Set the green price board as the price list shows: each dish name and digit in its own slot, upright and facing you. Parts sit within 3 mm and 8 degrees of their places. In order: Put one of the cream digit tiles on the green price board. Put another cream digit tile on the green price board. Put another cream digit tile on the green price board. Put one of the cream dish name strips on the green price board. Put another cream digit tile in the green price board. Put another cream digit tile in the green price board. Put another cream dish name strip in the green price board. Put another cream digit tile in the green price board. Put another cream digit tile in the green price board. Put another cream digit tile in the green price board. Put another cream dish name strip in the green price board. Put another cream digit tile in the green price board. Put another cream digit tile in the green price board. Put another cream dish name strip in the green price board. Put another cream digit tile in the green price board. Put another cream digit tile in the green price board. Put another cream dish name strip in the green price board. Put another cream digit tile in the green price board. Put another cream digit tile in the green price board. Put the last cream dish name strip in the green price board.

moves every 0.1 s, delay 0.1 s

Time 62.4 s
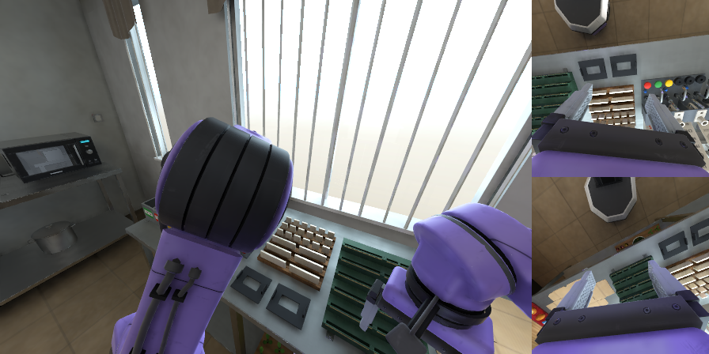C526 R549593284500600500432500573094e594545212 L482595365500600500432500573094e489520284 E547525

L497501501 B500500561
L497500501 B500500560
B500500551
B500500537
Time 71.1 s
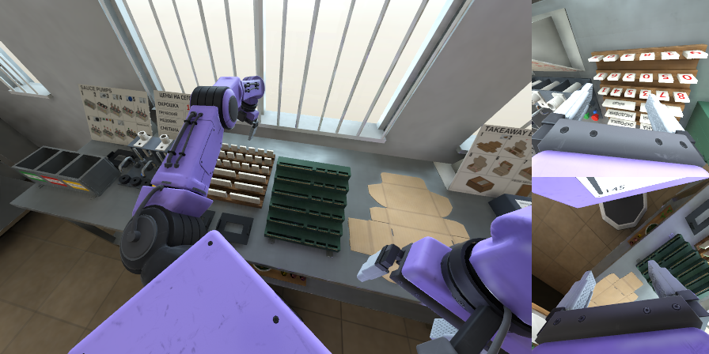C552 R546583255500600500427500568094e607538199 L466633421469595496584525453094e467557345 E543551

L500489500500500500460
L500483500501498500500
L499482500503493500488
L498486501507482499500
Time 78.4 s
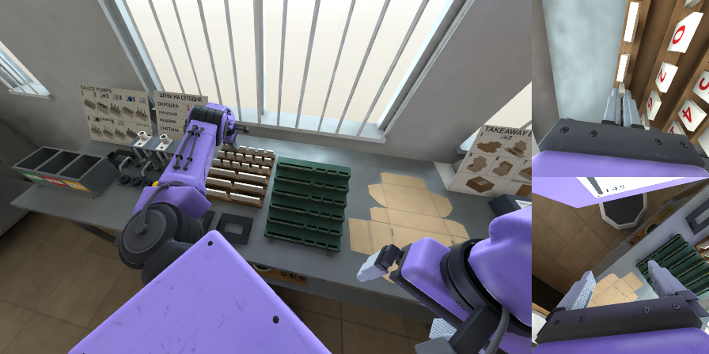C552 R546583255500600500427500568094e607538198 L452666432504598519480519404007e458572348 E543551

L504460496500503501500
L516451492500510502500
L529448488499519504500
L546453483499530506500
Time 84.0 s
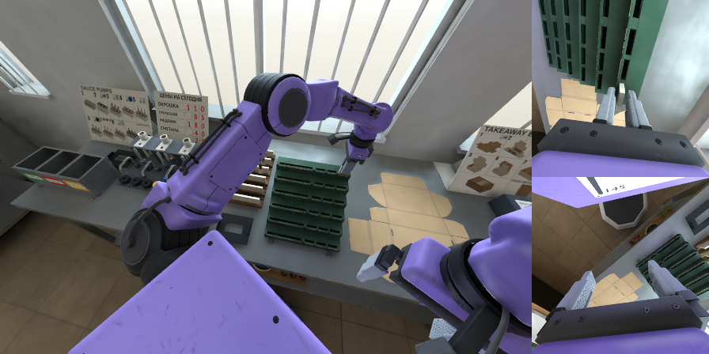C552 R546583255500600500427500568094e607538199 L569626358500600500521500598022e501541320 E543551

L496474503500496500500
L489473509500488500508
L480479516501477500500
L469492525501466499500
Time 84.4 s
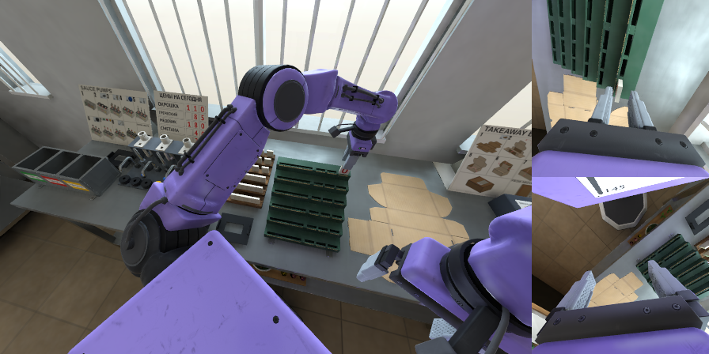C552 R546583255500600500427500568094e607538199 L568618359500600500515500599030e498538320 E543551

L461503532501457499500
L455512537501451499500
L454517538502448499500
L453521538502447498500
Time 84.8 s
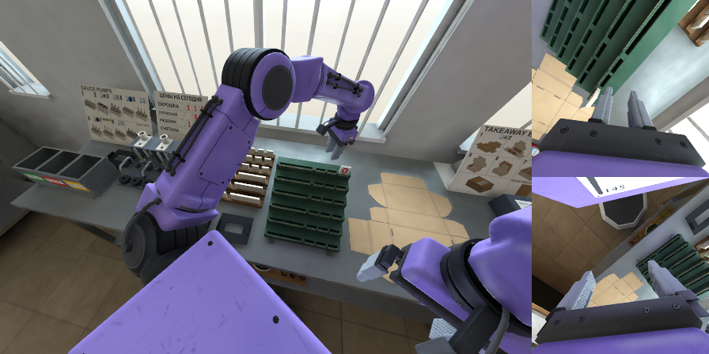C552 R546583255500600500427500568094e607538199 L555618370501600502464498593030e493533320 E543551

L454521538502447498500e489503510
L453522538501447498500e490506512
L453522539501448497500
L453522539502448497500
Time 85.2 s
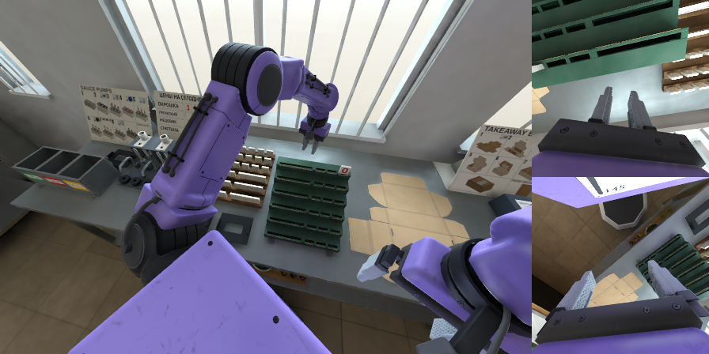C552 R546583255500600500427500568094e607538199 L537625384501600504413499549030e489533324 E543551

L453522539502448497500
L453522538502448496500
L453522538502448496500
L454522538501448495500
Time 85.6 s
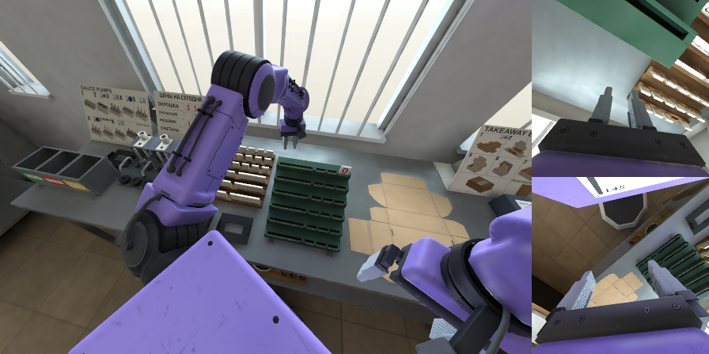C552 R546583255500600500427500568094e607538199 L519634399502600507402503483030e486538329 E543551

L454522538501448495500
L456522536501451495500
L460522533502455496500
L466522528502461496500
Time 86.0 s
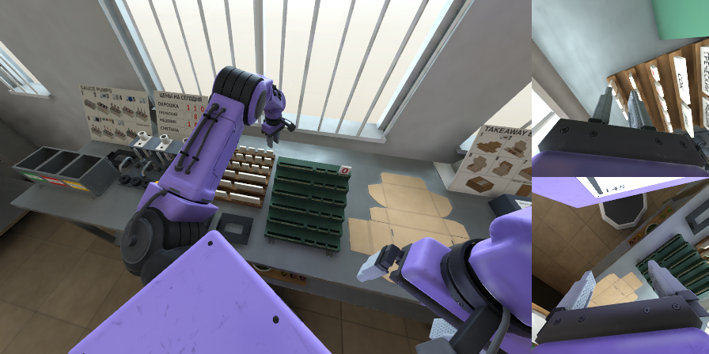C552 R546583255500600500427500568094e607538199 L502642413502600509434508425030e483547336 E543551

L472521523501468496500
L480521517501477497500
L487521511501486498500
L494519506501493499500
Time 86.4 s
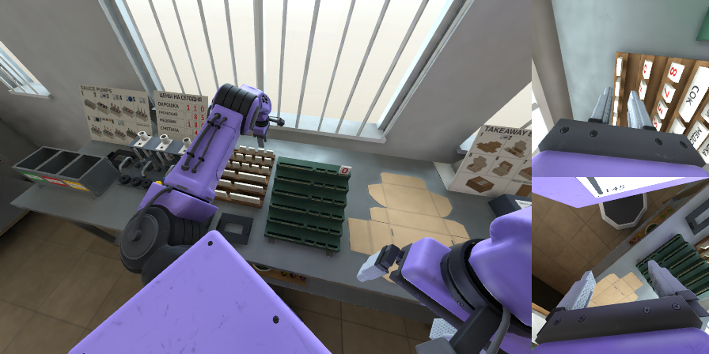C552 R546583255500600500427500568094e607538199 L491650422503599511473512405030e479558342 E543551

L498515502
L500510501500499500500
hold
hold
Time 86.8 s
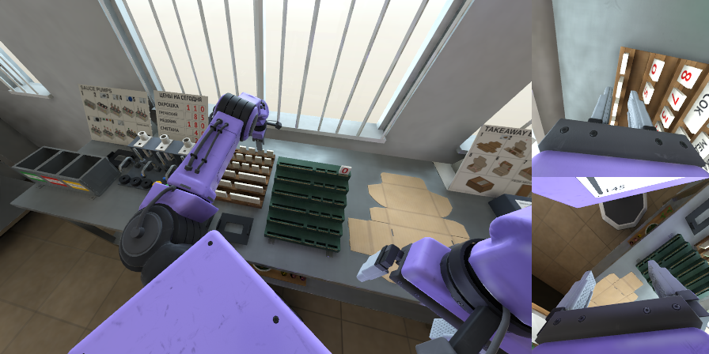C552 R546583255500600500427500568094e607538199 L489656424503599512479512403030e478563343 E543551

hold
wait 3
L501500499
hold
hold
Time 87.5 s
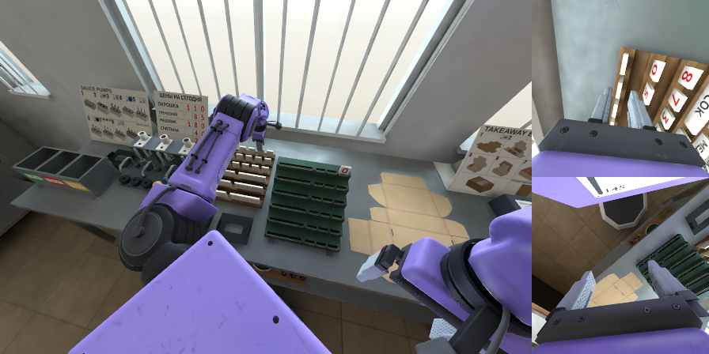C552 R546583255500600500427500568094e607538199 L489657424503599512479512403030e478563343 E543551

hold
L500504500
L500510501
L500518501
L500522502
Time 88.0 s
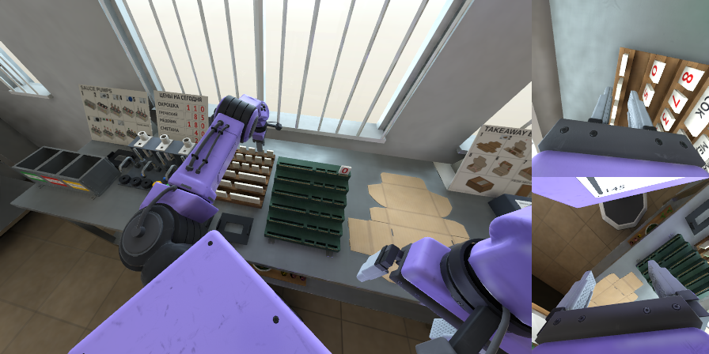C552 R546583255500600500427500568094e607538199 L489658424503599512479512403030e478565344 E543551

L500520502
L500514502
L500507501
hold
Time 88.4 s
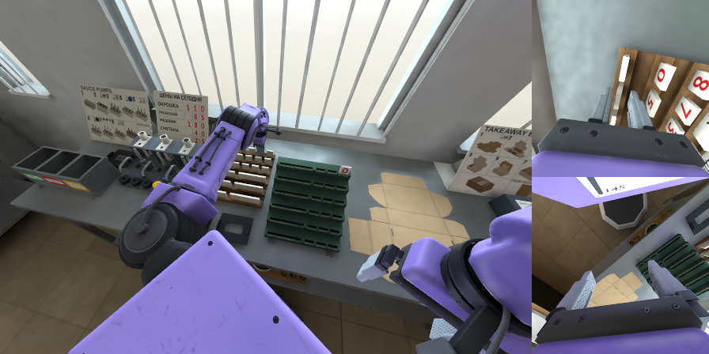C552 R546583255500600500427500568094e607538198 L489665424503599511479512403030e478572344 E543551

hold
hold
L500500500501500500470
hold
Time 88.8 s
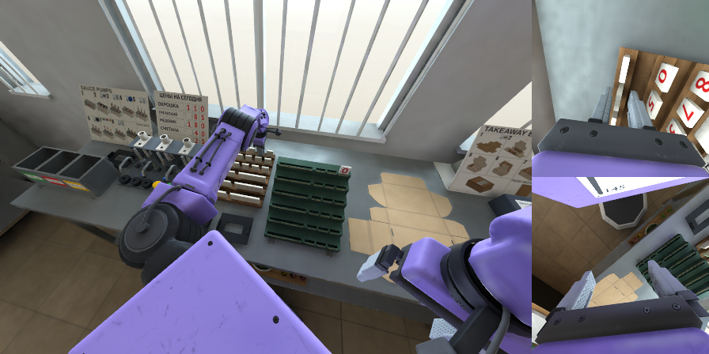C552 R546583255500600500427500568094e607538199 L489666424503599512479512403029e477572345 E543551

hold
L500500500500500500500
hold
hold
hold
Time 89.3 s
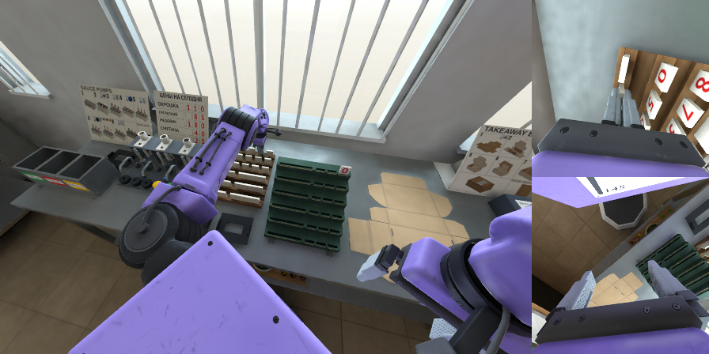C552 R546583255500600500427500568094e607538199 L489666424503599512479512403007e478572344 E543551

L500494500
L500487499
L502475498500502500500
L505464496500505501500
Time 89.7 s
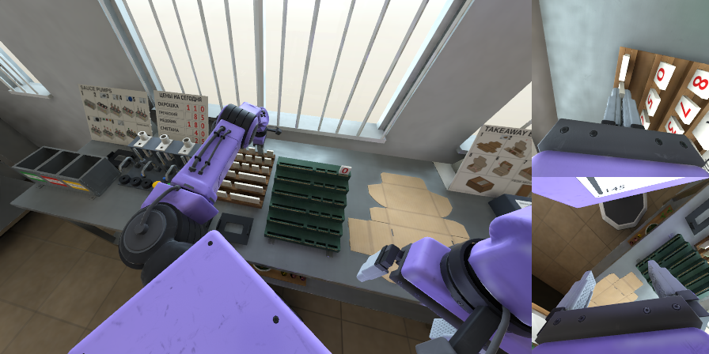C552 R546583255500600500427500568094e607538199 L489663424503599512479513403007e478570344 E543551

L515457492500515502500
L526455487499526504500
L538459481499538505500
L547464478499546506500
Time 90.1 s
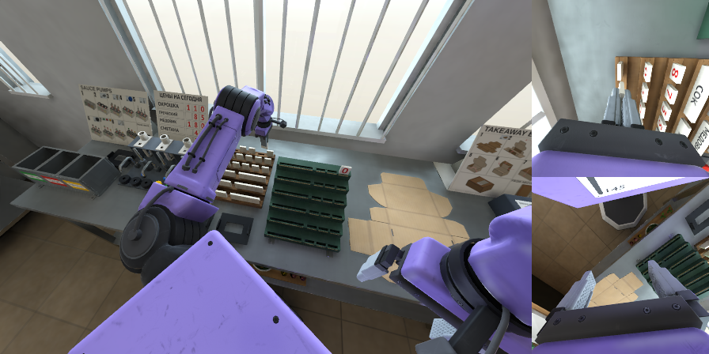C552 R546583255500600500427500568094e607538199 L496648421503599512457512410007e480557341 E543551

L550471475498550506500
L551474474498552506500
L549476473498552505500
L547476471499552504500
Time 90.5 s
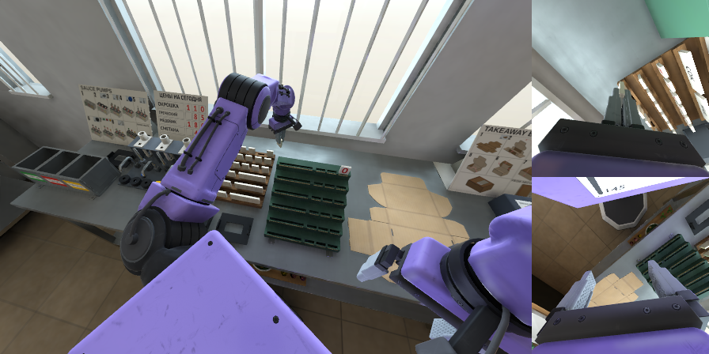C552 R546583255500600500427500568094e607538199 L514637412502600509411505455007e485549336 E543551

L544477468498551504500
L542476466498551504500
L540477464498551504500
L538477462498551503500
